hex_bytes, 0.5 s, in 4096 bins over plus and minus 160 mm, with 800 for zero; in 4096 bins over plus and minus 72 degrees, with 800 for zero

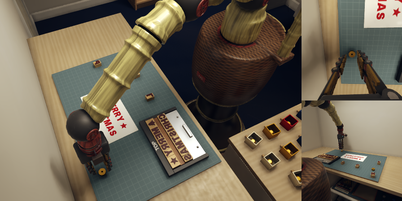R -171 821 328, -1 100 0, 86 1 51, 36. Base. Camera 887, 0 80 60, 100 0 0

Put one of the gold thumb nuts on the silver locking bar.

7FA800875800800800BAC800800800
